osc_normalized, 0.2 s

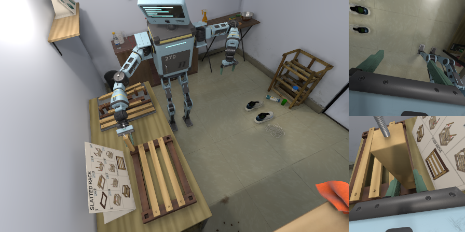R 700 -553 128, 82 2 -57, 3 -100 1, 32. L 259 436 134, 0 -1 -100, 0 -100 1, 110. Base. Camera 1353 -344 1084, -62 13 -77, 31 95 -9

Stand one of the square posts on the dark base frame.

[0.005, 0.000, -0.038, -0.006, 0.011, 0.005, 1.00, 0.000, 0.000, 0.000, 0.000, 0.000, 0.000, -1.00, 0.000, 0.000, 0.000]
